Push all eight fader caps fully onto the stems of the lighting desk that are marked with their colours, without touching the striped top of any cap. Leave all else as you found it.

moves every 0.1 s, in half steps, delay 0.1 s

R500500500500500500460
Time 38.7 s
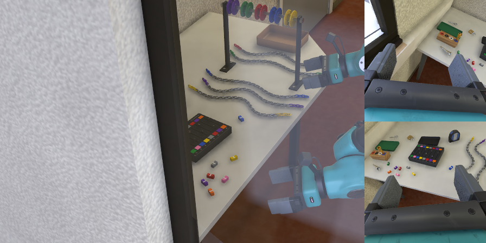C536 R572746641406529519520500598094 L529743510404525515515499599094

R499500499511494498460
R496500498529484496460
R492498497546474494465
R489500494558466493500
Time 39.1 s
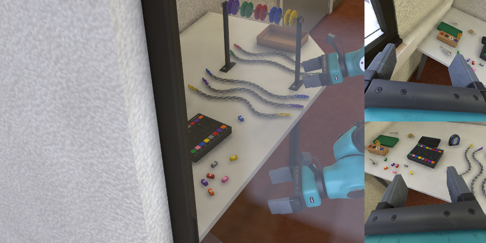C536 R571746641405528514509480598061 L529743510404525515515499599094

R488500492568462495500
R488502492570462496500
R485504492571460498500
R483506494569462499500
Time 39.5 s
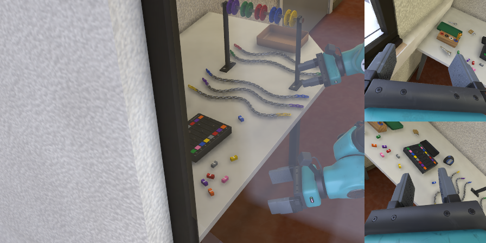C536 R568746639404527501482434573044 L529743510404525515515499599094

R482508492571462500500
R481508491569462505500
R479510492569462507500
R481510491569462507500
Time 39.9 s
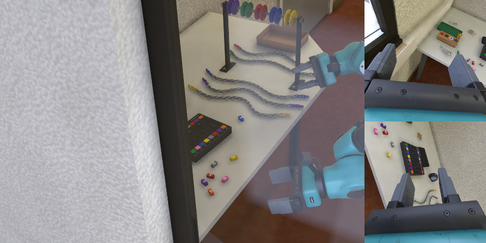C536 R564748637405527488471407521044 L529743510404525515515499599094

R479510489570462509500
R478512490570462512500
R476514492570462515500
R478516490570460517500
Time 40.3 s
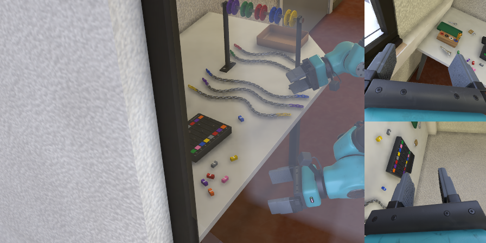C536 R559751635408529475482409462044 L529743510404525515515499599094

R476516492568460519500
R475516490568462519500
R475516490568462522500
R475518490570460526500
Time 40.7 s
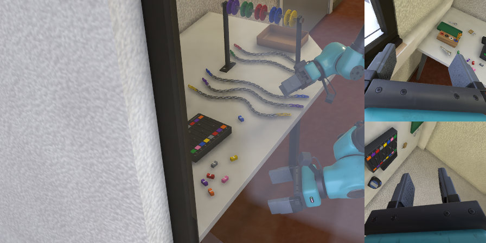C536 R554754633412532464511441420044 L529743510404525515515499599094

R475518490568460527500
R475516490568460527500
R475518490567458529500
R475518490565458530500
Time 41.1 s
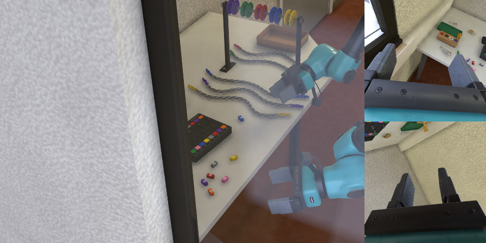C536 R548758631418535454546493412044 L529743510404525515515499599094

R475520490566458534500
R476518492565458536500
R476518492565458536500
R475518490566456537500
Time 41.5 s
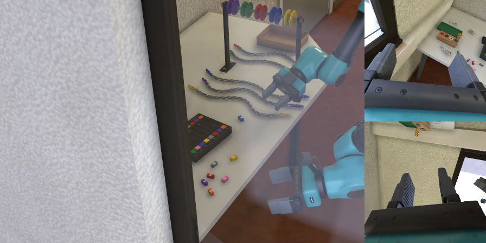C536 R542762629424539447566547441044 L529743510404525515515499599094

R476518492565456538500
R478518493562456538500
R478518493563454540500
R478518493562454541500
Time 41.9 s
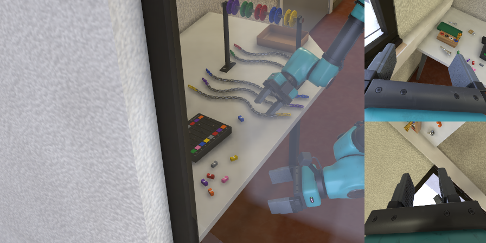C536 R537766627431545443557582496044 L529743510404525515515499599094

R479516495560454542500
R482518495560452542500
R482516495560452542500
R482514495560452542500
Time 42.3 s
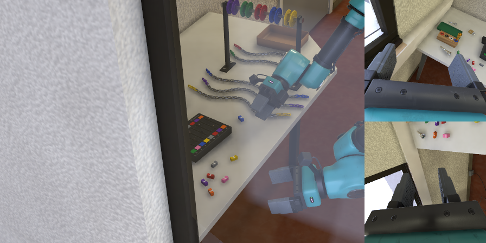C536 R533770626437551442522584550044 L529743510404525515515499599094

R483512494562448544500
R485512495560448542500
R486512497557448542500
R489510497557446542500
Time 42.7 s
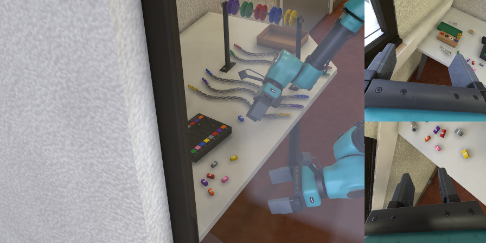C536 R529773625442559443471550581044 L529743510404525515515499599094

R490510498553450538500
R492508500548454535500
R494506500540460529500
R497502500526474520500
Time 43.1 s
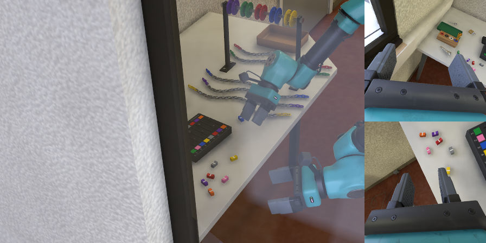C536 R527774625446565447433505574044 L529743510404525515515499599094

R497502500512486510500
hold
R500500500
R500498500500500500500
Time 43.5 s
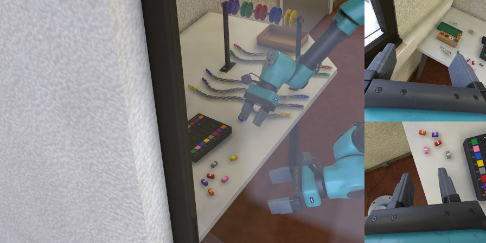C536 R527774625446565447430500571044 L529743510404525515515499599094

hold
R500500500500500500486
R487510495499500499500
R466522493497500497500
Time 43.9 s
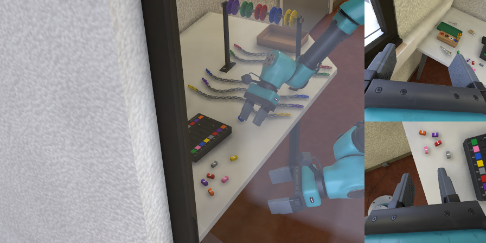C536 R526775625446565447430500571034 L529743510404525515515499599094

R441532486497498497500
R420536481500498500500
R411542476500498503500
R411548476501500504500
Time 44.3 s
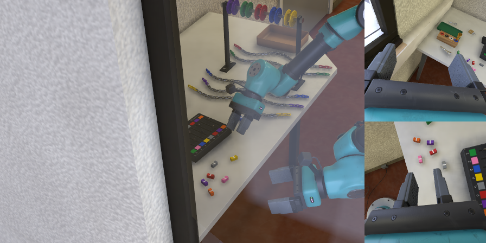C536 R510783621448565445429501570030 L529743510404525514515499599094

R426556481
R441562486501502501500
R459558491
R476542495501502499500
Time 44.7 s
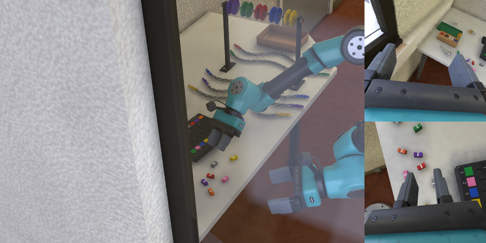C536 R497795617447565446429500570030 L529743510404525515515499599094

R489522499
R496510498500502500500
hold
hold
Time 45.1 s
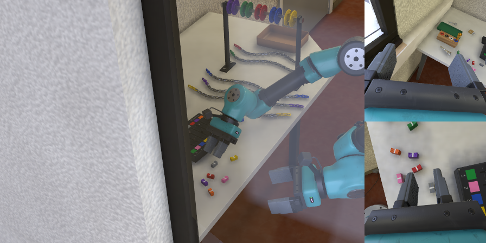C536 R495798617446566447430500571030 L529743510404525515515499599094

R501502501
R498514504500502500500
R495528507500504500492
R497536506
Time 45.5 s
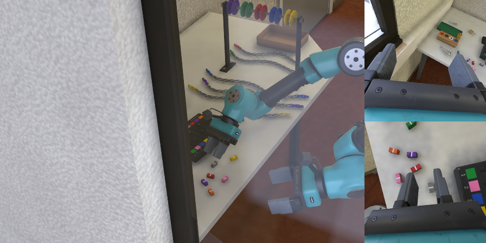C536 R495801618446566448431500572028 L529743510404525515515499599094

R497534506500502500500
R498530504500502500500
R499524501
R500516500
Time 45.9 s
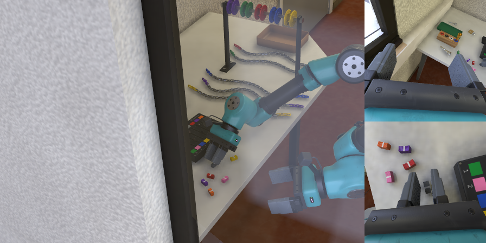C536 R494807619445566449432500573022 L529743510404525515515499599094

R501512499
R500504500
hold
hold
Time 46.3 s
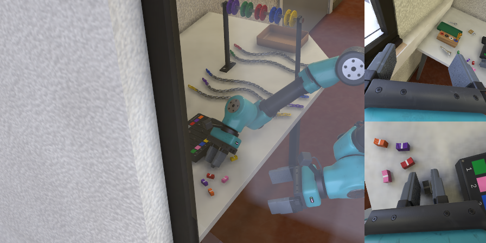C536 R494809618445566449432500573022 L529743510404525515515499599094

R500500500500500500478
hold
hold
hold
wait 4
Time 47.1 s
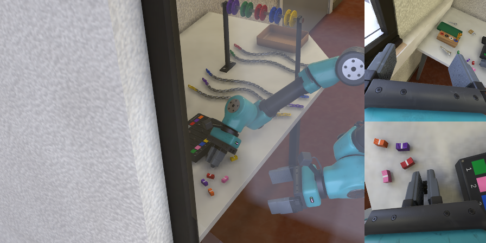C536 R494809618445566449432500573011 L529743510404525515515499599094

hold
hold
R500486503500508500500
R498472507499516499500
R497464514497526497500
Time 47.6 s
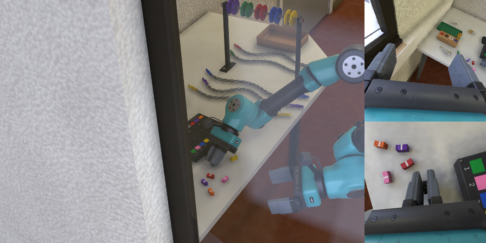C536 R494806619442566451436501577011 L529743510404525515515499599094

R496468522499532496500
R496468525499536496500
R497474527499536496500
R497476530500536497500
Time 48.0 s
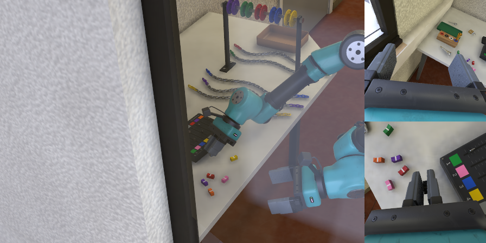C536 R493799625433567466458504591011 L529743510404525515515499599094

R497480532502536496500
R498484534502536496500
R498486537501538499500
R497490535501538499500
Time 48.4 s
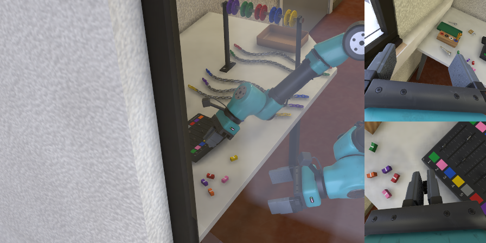C536 R493795632428568486485504599011 L529743510404525515515499599094

R498492534501536499500
R500494535503536497500
R500496535504536499500
R500498533504536499500
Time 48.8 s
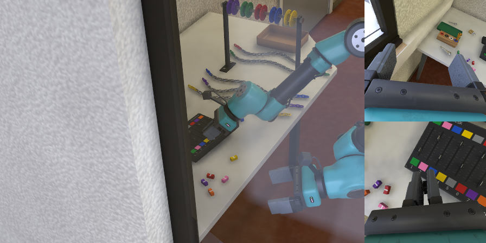C536 R493794640428569507512503599011 L529743509404525515515499599094

R500500533503536500500
R500502530503538500500
R500504530504536502500
R500504527504536502500
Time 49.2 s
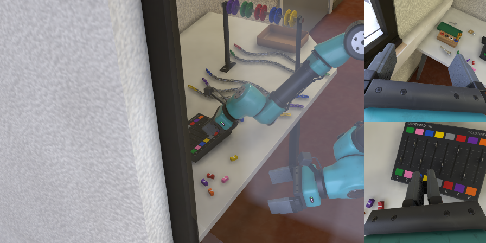C536 R493794647432568527539502592011 L529743509404525515515499599094

R500504524504536502500
R501506516503534500500
R501506513503530500500
R501504510504522502500
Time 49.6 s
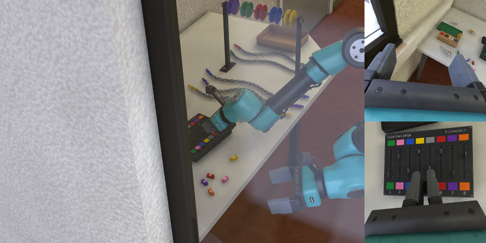C536 R493795651440567545561501580011 L529743510404525515515499599094

R500504506503514500500
hold
R500500500500502500500
hold
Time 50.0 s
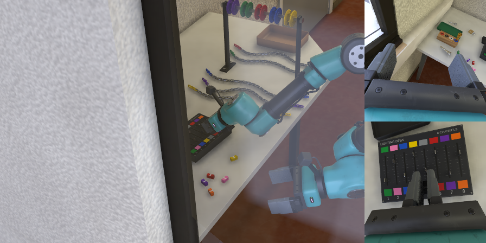C536 R493795652443566549566500575011 L529743510404525515515499599094

hold
R487502509
R474504521
R472506526
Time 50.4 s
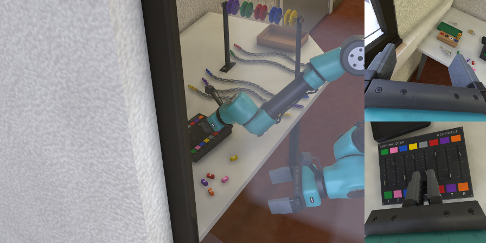C536 R491796654444566549566500575011 L529743510404525515515499599094

R475504523501500501500
R481506515
R490510507
R497510503
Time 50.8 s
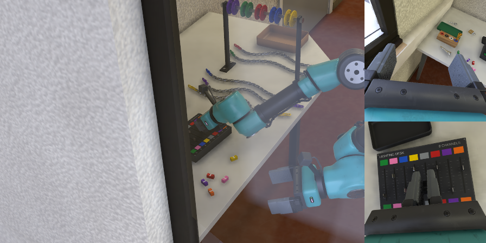C536 R487797658443566549566500575011 L529743510404525515515499599094

R499510501
R500512500
R500516500
R500522500
